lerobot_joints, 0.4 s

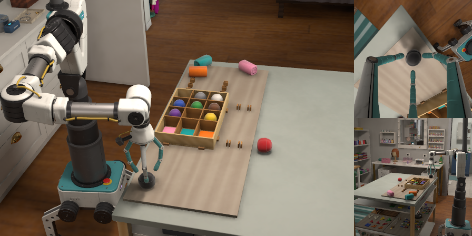R joints 121 95 -122 100 -93 86 85, 390 -527 74, 0 0 -100, -17 98 0, 60, tips 0 -36 200, 32 18 199, -32 18 199. Torso joints 325. Base. Camera 668 -1788 1158, -11 82 -56, 99 10 -4
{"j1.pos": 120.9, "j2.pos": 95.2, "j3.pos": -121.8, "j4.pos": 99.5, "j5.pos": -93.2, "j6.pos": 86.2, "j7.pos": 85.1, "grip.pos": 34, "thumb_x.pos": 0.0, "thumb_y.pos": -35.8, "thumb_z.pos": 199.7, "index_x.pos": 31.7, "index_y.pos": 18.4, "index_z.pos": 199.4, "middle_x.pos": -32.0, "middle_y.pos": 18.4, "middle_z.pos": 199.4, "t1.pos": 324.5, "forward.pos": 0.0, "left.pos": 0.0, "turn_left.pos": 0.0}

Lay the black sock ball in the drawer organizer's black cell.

{"j1.pos": 119.4, "j2.pos": 94.9, "j3.pos": -122.8, "j4.pos": 99.5, "j5.pos": -93.4, "j6.pos": 83.6, "j7.pos": 86.0, "grip.pos": 28, "thumb_x.pos": 0.0, "thumb_y.pos": -31.3, "thumb_z.pos": 199.2, "index_x.pos": 25.7, "index_y.pos": 15.0, "index_z.pos": 199.0, "middle_x.pos": -25.8, "middle_y.pos": 15.0, "middle_z.pos": 199.1, "t1.pos": 324.5, "forward.pos": -0.1, "left.pos": -0.1, "turn_left.pos": 0.0}
